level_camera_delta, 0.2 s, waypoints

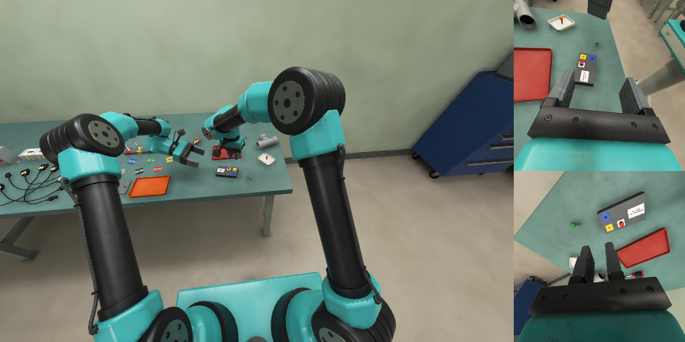R -104 543 574, 1 100 2, -94 0 33, 22. L -273 566 580, 92 37 -11, -12 -1 -99, 73. Camera 698, 0 75 66, 100 0 0

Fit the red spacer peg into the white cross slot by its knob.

R502498499500500500500 L498497500500500500500
